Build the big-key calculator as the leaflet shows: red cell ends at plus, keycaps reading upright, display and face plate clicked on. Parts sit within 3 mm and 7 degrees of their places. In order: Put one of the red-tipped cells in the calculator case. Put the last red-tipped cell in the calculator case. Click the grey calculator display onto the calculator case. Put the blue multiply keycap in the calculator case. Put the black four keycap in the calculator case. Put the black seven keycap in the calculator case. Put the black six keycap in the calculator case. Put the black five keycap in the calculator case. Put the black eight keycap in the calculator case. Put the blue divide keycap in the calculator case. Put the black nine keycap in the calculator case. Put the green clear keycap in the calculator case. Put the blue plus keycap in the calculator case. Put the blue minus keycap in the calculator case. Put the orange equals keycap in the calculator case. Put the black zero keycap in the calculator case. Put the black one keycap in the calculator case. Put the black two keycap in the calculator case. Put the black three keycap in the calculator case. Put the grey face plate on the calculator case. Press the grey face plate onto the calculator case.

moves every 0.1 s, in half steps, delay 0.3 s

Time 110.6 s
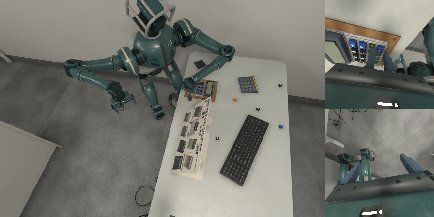C563 R414742376499600500413499451110e350683413 L521777425509593536403500524026e576716449

L604456536492458501500e560470623
L613468540492458499500e550484631
L617474541492460499500e537492635
L617478539490462498500e523496627
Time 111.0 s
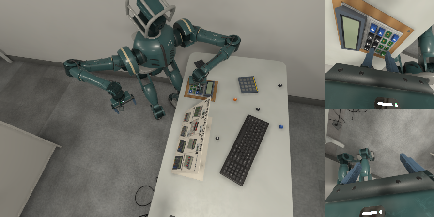C563 R414742376499600500413499451110e350683413 L537765431500595531400500498032e587709468

L619484541492464497500e512502619
L621484541493464495500e501500608
L621488541493462495500e495504596
L621488539493462495500e491506584
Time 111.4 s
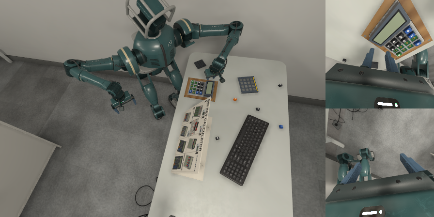C563 R414742376499600500413499451110e350683413 L561760439492597524405500470032e593708495

L621490539493464495500e487500567
L623492542495464495500
L623492542495464493500
L623494542495464493500
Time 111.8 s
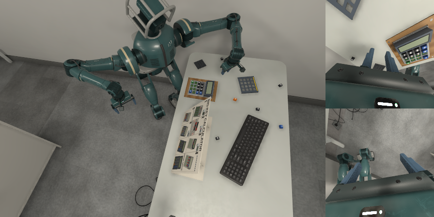C563 R414742376499600500413499451110e350683413 L586758448489598516416500446032e592708514

L623494542493464493500
L625496540493462491500
L625498540495462491500
L625500540496462489500
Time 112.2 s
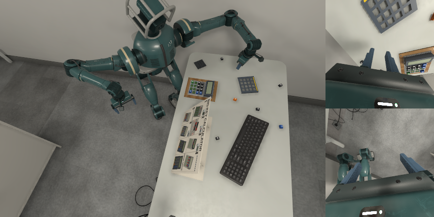C563 R414742376499600500413499451110e350683413 L612756457489599509433499425032e590709521

L623500540496460489500
L617504539498458490500
L608508533498460490500e509492455
L583512525498466490500e510490459
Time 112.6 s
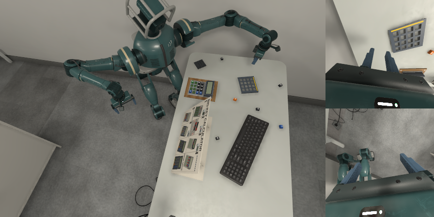C563 R414742376499600500413499451110e350683413 L638756466493600502457499410032e591709519

L556514515500472490500
L528510504501484494500
L510504500
hold
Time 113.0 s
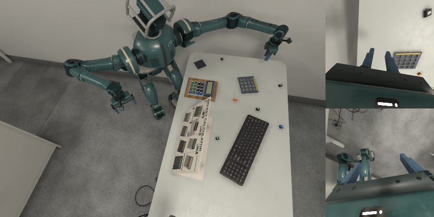C563 R414742376499600500413499451110e350683413 L655758472499600500482500402032e592708511

hold
B502498496
L500500498 B509494484
B520487468
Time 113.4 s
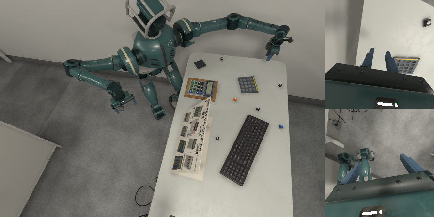C563 R414742376499600500413499451110e350683413 L656759472500600500484500401032e593708510

B530479452
B537473439
B540470432
B541470429
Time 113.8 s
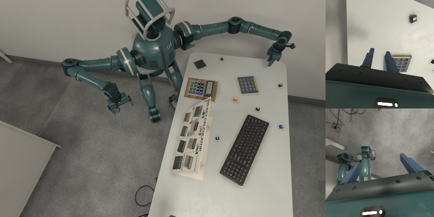C563 R405742372499600500409499458110e344683414 L655759447500600500476500403032e594708490

B540470431
B536474439
B530479451
B521486465
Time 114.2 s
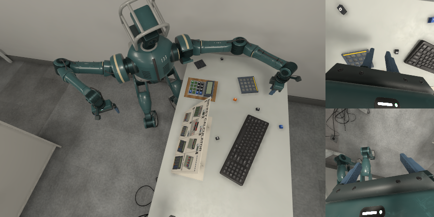C563 R381742364499600500403499477110e329683418 L640759387500600500457500410032e589708442

B510493482
L502500502498500500500
hold
hold
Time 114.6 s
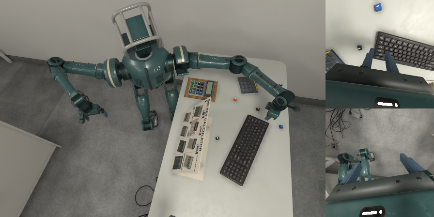C563 R367742361500600501401500488110e322683421 L627759356500600501447501415032e583708416

hold
hold
hold
L513492496495492493500
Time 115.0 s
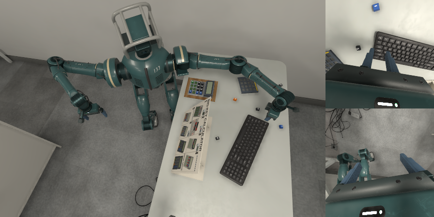C563 R368742362499600500401499488110e322683421 L628759358500600500447500415032e583708418

L530486492490482484500
L559492487486472472500
L584506483486464461500
L598528479485456455500
L602544480487456453500
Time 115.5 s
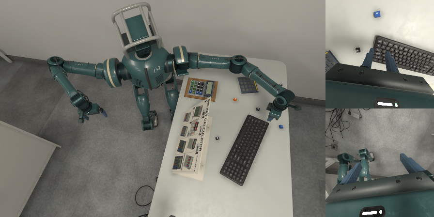C563 R368742362499600500401499488110e322683421 L634757356511599495457500410032e584708419

L586558483490462460500
L560566489493472467500
L533560495497482477500
L516548499500490488500
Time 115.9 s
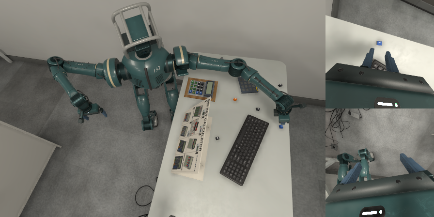C563 R368742362499600500401499488110e322683421 L654765352542591494486500401032e582712412

L504526499
hold
hold
hold
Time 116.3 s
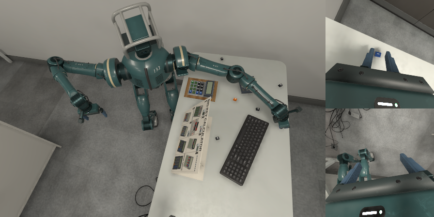C563 R368742362499600500401499488110e322683421 L658775351552586498496500400032e580717407

hold
hold
L502500500
L502500502
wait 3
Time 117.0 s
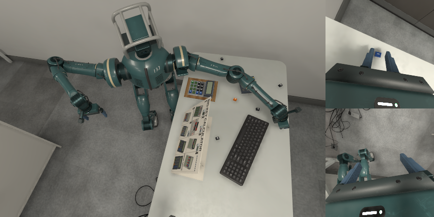C563 R368742362499600500401499488110e322683421 L659775351552585498495500400032e580717407

L500516500500502500500
L498530498
L498532498500502500500
L500526500500502500500
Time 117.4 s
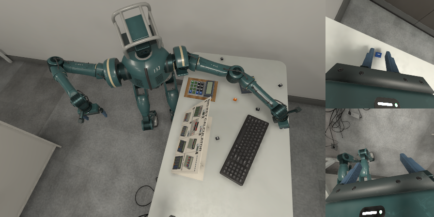C563 R368742362499600500401499488110e322683421 L659775352552585498495500400032e580717407

L500518502
L500512500
hold
hold
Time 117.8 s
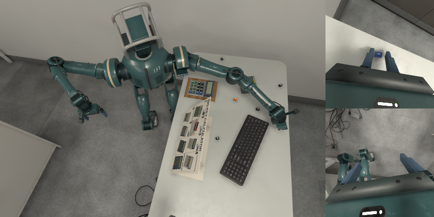C563 R368742362499600500401499488110e322683421 L658781352552585497494500400032e579720406

hold
L500500500500500500484
hold
hold
hold
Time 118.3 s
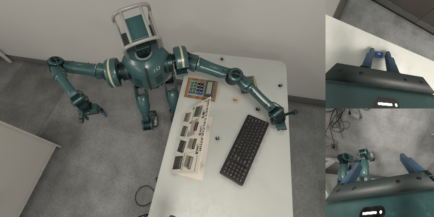C563 R368742362499600500401499488110e322683421 L658782351552585497494500400032e579720406

L500492500
L500476500
L494452499e509468520
L486430496
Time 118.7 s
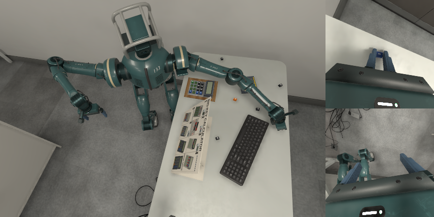C563 R368742362499600500401499488110e322683421 L658782351552585497494500400019e579720406

L467422493500502502500
L443424487
L426436482500504500500
L420458479
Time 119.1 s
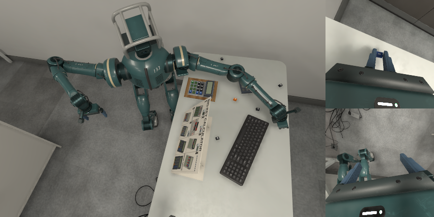C563 R368742362499600500401499488110e322683421 L656771351552585497493500400019e582713412

L430484483500502500500
L451508488
L473516494
L488510496
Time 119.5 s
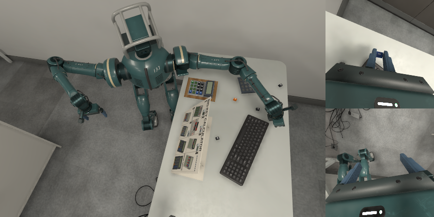C563 R368742362499600500401499488110e322683421 L641760347552585495491500400019e584710419

hold
hold
hold
B497500504
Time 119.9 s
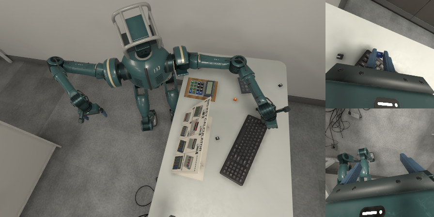C563 R368742362499600500401499488110e322683421 L636761346552585495491500400019e584710420

B488498516
L500500502 B476495533
B464492549
B455490561
B450488568
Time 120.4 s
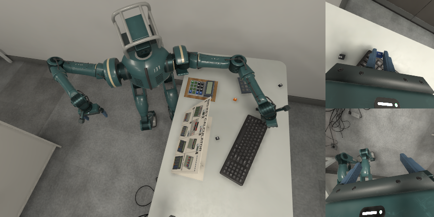C563 R369742362499600501401499485110e322683420 L638762354552586497494500400019e583710430

L500500500500502500500 B449488570
B451488567
B457490559
B466492548
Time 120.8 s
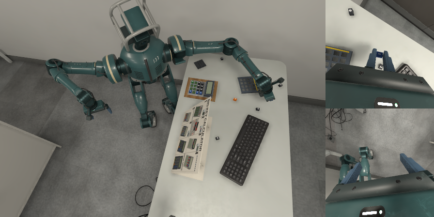C563 R377742367499600500405499468110e320683415 L643762408551586506512500401019e575710474

B478495532
B490498515
hold
hold
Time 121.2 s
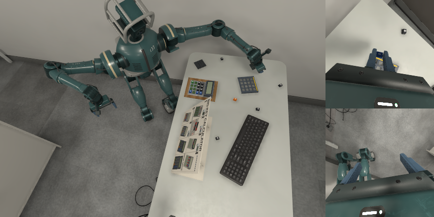C563 R384742373499600500412499453110e320683411 L640761455550585514527500404019e564710507

hold
hold
hold
L479492493500504500500
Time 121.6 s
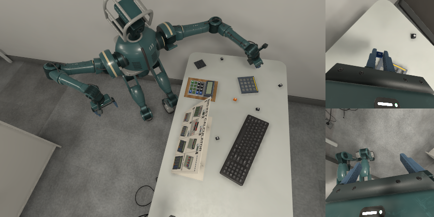C563 R384742373499600500413499452110e320683410 L639762459550586514528500404019e563710507

L456486485500510500500
L423484476500514500500
L400490466500514500500
L381496461500516500500
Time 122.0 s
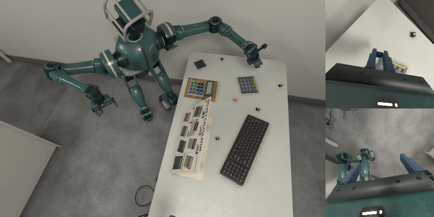C563 R384742373499600500413499452110e320683410 L635760457550585513525500403019e563710510

L375500460500516500500
L371502459500516502500
L371504458500514502500
L369508457502514502500
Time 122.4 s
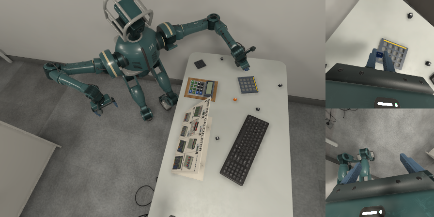C563 R384742373499600500413499452110e320683410 L612759450553585507514500401019e561710518

L369508457502514502500e508494473
Re502494500 L371510458500516502500e510492461
L371512459500516502500e512496449
L369514459502514502500e513496427
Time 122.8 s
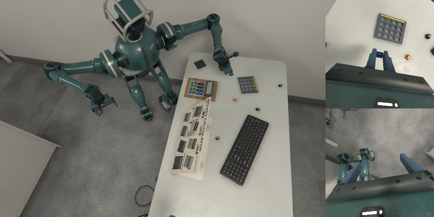C563 R384742373499600500413499452110e320683410 L585759442553585502503500400019e562710515

L369514457502514502500
L371518458500516500500
L373524460500516500500
L380530463500516502500
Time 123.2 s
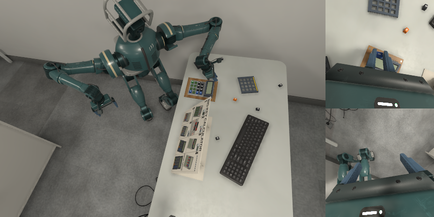C563 R384742373499600500413499451110e320683411 L558762433553585496492500400019e564709501

L392534465502516502500
L423538476502514500500
L454538485500510500500
L481526495
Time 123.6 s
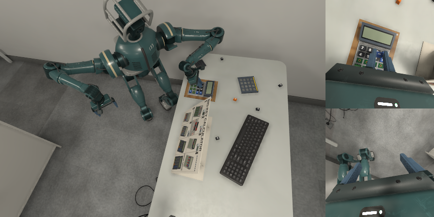C563 R384742373499600500413499452110e320683411 L534767425552585490480500402019e563712478

hold
L500500500
hold
hold
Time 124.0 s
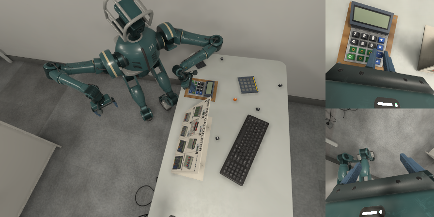C563 R384742373499600500413499452110e320683411 L527773423552585487476500403019e561716471

hold
L500500498
L503500496
hold
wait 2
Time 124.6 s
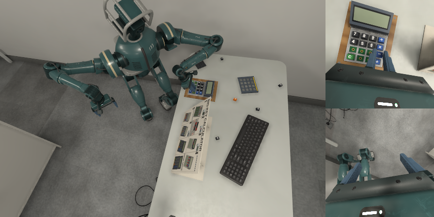C563 R384742373499600500413499452110e320683411 L528773423552585487476500403019e561715471

L498516500
L498530500
L498534502500502502500e500506500
L500526502e500504502
L502516500
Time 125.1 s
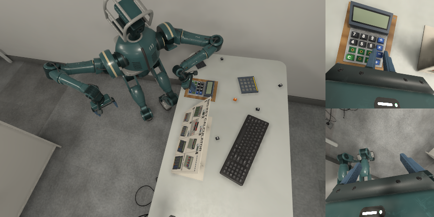C563 R384742373499600500413499452110e320683411 L527775423552585487476500403019e560717471

L500512500500500500506
hold
hold
hold
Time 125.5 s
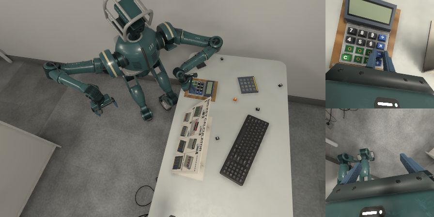C563 R384742373499600500413499452110e320682411 L528780423551585487475500403019e560718471

L500496500
L500482500
L504466501502494500503
L516458501501472506500
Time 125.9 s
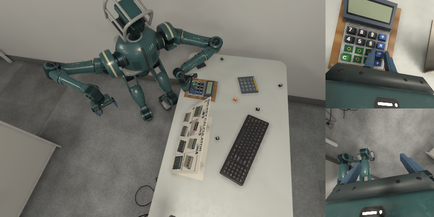C563 R384742373499600500413499452110e320683411 L527780423551585486475500403025e560718471

L533456497502446510500e504464503
L552462494500426514500e505462507
L562470490498416516500e502466514
L571480489496414515500e503474517
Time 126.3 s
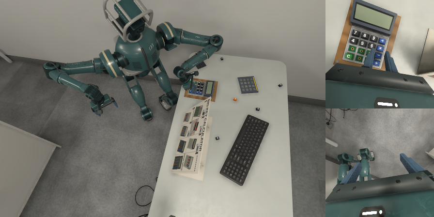C563 R384742373499600500413499452110e320682411 L531772423549587497494500400028e561713471

L577484486494414515500e503484517
L579490484492414513500e504500515
L580494482488414512500e504506515
L580498480486414510500e502504510
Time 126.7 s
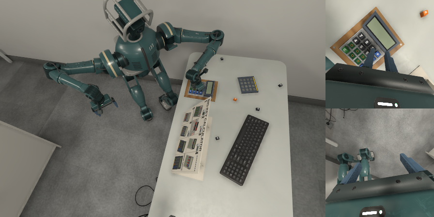C563 R384742373499600500413499451110e320683411 L545767420533592520553500415028e562708475

L583498477485414508500
L583500475483414503500
L583504475484414501500
L583508475484414499500
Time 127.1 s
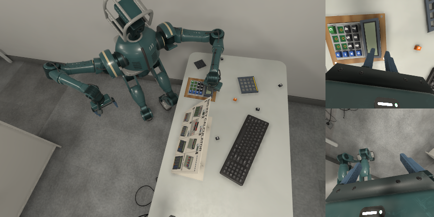C563 R384742373499600500413499451110e320683411 L561766416510596525593501463028e562709477

L583510473482416497500
L581514472483416493500
L579518474485416492500
L570524479485420490500
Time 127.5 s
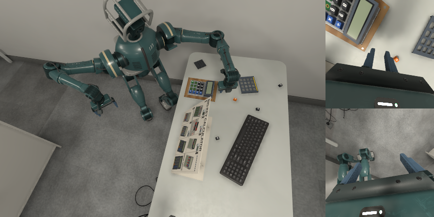C563 R384742373499600500413499452110e320683411 L579767411496599515597501524028e562711475

L559528483488428488500
L540530488491446491500
L522530491495464493500
L509518495499482496500
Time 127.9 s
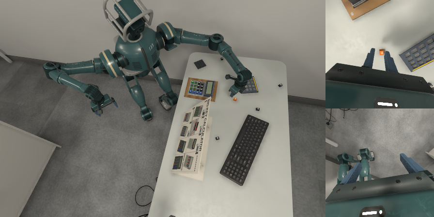C563 R384742373499600500413499452110e320683411 L593772406496600503568501574028e561714471

L502506498
hold
L500500500
L500502500
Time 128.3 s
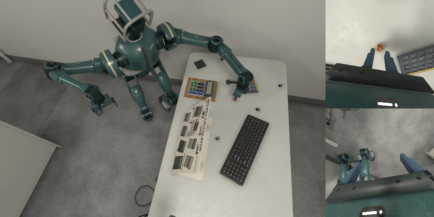C563 R384742373499600500413499452110e320683411 L596776405499600501554500584028e560716470

L500514500
L500528500
L500530500
L500524500
L500516500498500498500e502500502
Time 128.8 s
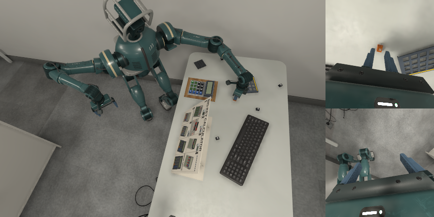C563 R384742373499600500413499452110e320683411 L596779405499600501555500584028e560717470

L500512500498500498484
L500504500500500500500
hold
hold
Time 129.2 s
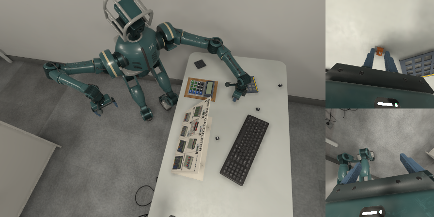C563 R384742373499600500413499452110e320682411 L596783405500600500554500584023e560718470

L500496500
L498480500500502500500
L491458503500506500500
L464440513500522500500
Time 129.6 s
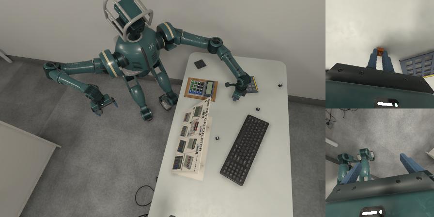C563 R384742373499600500413499452110e320682411 L596782405500600500555500584015e560718470

L431436526500540500500
L401446535500550500500
L384462541502554502500e513480573
L376476543502554502500
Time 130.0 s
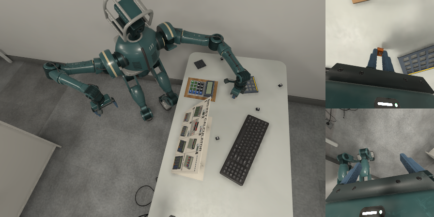C563 R384742373499600500413499452110e320682411 L589772408500600500567500574015e563714478

L374484545502554502500
L374490545502552502500
L373498547502554502500
L371504547502554502500
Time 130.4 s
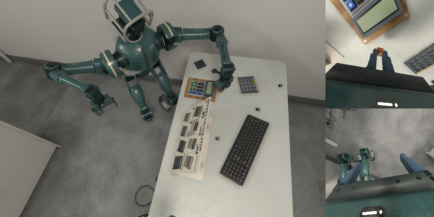C563 R384742373499600500413499452110e320683411 L565765416501600500590499544015e564711491

L374508545502554502500
L380518542502554502500e501500496
L395528538502552502500
L423536526500542502500
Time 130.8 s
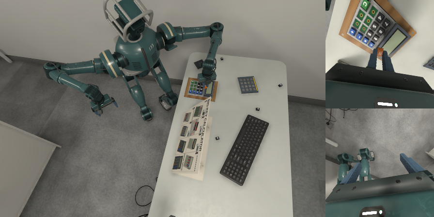C563 R384742373499600500413499452110e320683411 L539766426501600500600499507015e564712496

L455538515500528502500
L481526507500514502500
hold
hold
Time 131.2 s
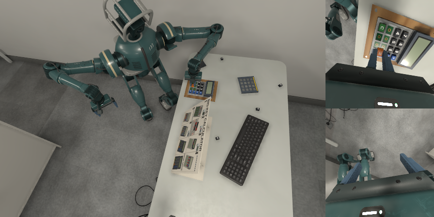C563 R384742373499600500413499452110e320682411 L523772432501600500597499478015e564714493

hold
L500514500
L500528500
L500534500
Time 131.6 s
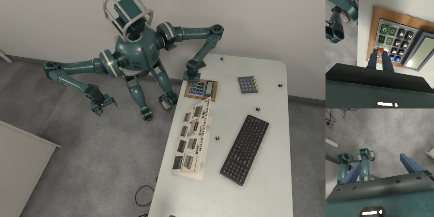C563 R384742373499600500413499452110e320682411 L522774432501600500597499476015e564714493

L500526498
L500518500
L500510500500500498514
L500506500502500498506
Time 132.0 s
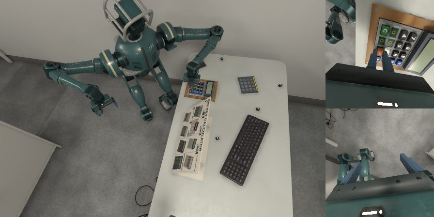C563 R384742373499600500413499452110e320682411 L522779432500600500597500476015e564717493

hold
hold
hold
hold
